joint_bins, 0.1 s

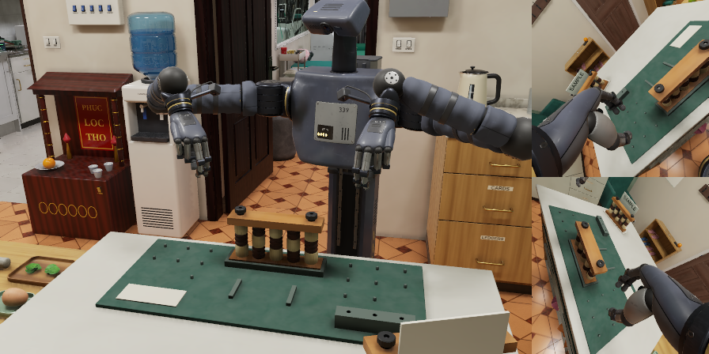R joints 91 61 -72 107 100 -72 -5, 515 -216 228, 0 0 -100, 62 78 0, 41, tips 15 18 125, 24 75 125, 6 75 125, -10 40 66, -21 39 59. L joints 88 53 -62 134 70 -102 73, 438 176 229, 0 0 -100, -100 1 0, 42, tips 15 -18 124, 24 -75 126, 6 -76 125, -10 -40 66, -21 -39 60. Torso joints 673. Base. Camera 1493 432 630, -85 -40 -35, -43 90 -2

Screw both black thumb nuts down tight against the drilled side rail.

done
